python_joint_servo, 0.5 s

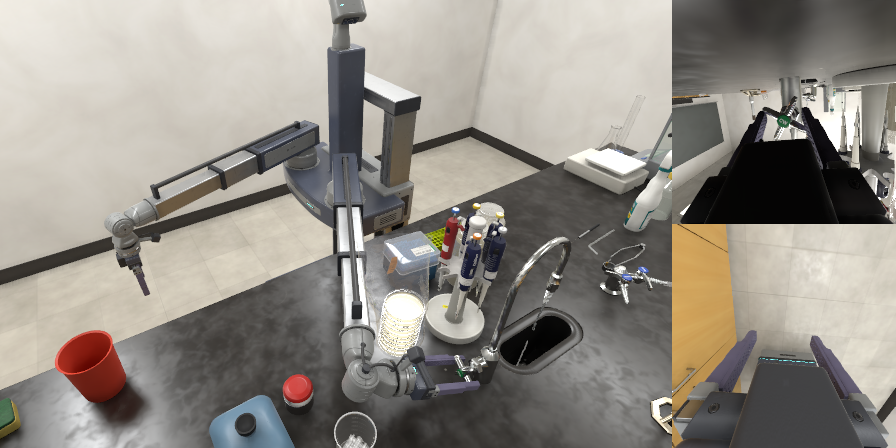R joints -19 138 220 0 -90 19, 767 78 781, 0 0 -100, 0 -100 0, 80. L joints 60 192 198 -75 -102 -87, 225 925 959, -92 29 -25, -30 -95 0, 51. Torso joints 530. Camera 702 1204 1716, -41 -69 -60, -86 52 -1
right.servo_j([-0.332, 0.138, 0.220, 0.000, -1.572, 0.332])
right.gripper.move(0.080)
left.servo_j([1.048, 0.192, 0.198, -1.316, -1.778, -1.512])
left.gripper.move(0.051)
torso.move(0.530)

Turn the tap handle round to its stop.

left.servo_j([1.048, 0.192, 0.197, -1.316, -1.778, -2.329])
left.gripper.move(0.050)
